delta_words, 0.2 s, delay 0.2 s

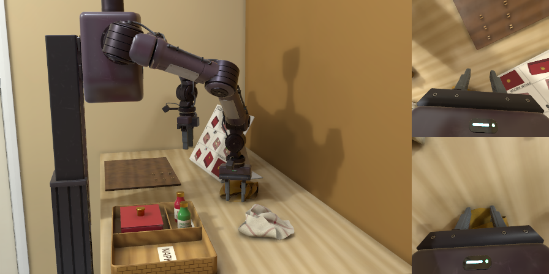R 100 559 1635, 0 100 -1, -98 0 19, 44. L -76 407 1841, 0 100 0, 31 0 95, 45. Base. Camera 573, 0 20 98, 100 1 0

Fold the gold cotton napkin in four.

R right 2 down 3 near 1 tipaway 0 close 4 L right 0 B500500500
